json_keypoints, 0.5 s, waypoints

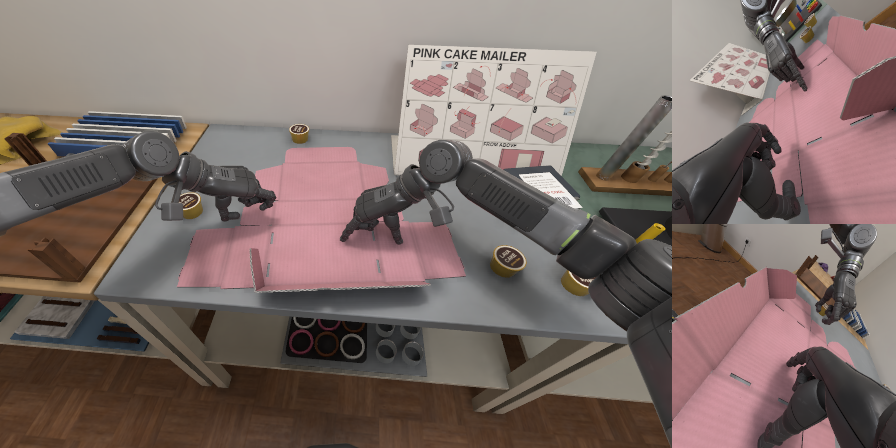R 552 -102 772, 2 1 -100, 10 100 1, 72, tips 15 -13 123, 15 105 124, 7 43 75, -10 40 66, -22 39 60. L 611 152 798, 16 -7 -98, -27 96 -11, 26, tips 16 -19 107, 16 -75 108, 6 -44 74, -9 -40 66, -21 -39 59. Base. Head -3 39. Camera 156 -4 1264, 67 -4 -74, -5 -100 1
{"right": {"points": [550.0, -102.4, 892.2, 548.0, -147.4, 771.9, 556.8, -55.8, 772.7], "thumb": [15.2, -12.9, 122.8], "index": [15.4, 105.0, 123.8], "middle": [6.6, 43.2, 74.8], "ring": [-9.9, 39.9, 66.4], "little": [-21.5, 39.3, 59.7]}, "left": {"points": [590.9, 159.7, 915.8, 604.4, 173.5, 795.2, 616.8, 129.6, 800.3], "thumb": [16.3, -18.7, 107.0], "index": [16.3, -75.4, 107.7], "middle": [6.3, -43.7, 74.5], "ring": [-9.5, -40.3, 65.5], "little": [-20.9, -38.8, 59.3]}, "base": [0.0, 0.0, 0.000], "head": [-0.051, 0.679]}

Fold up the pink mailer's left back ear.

{"right": {"points": [546.9, -102.1, 870.9, 543.2, -140.8, 751.0, 550.4, -63.9, 750.8], "thumb": [22.3, 8.0, 127.7], "index": [17.9, 91.7, 126.9], "middle": [6.6, 43.2, 74.7], "ring": [-9.9, 39.9, 66.2], "little": [-21.3, 39.4, 59.7]}, "left": {"points": [619.9, 169.8, 877.7, 642.2, 186.2, 758.7, 649.7, 141.4, 762.7], "thumb": [16.2, -18.5, 106.6], "index": [15.7, -75.0, 107.9], "middle": [6.3, -43.7, 73.8], "little": [-21.4, -38.7, 59.8]}}
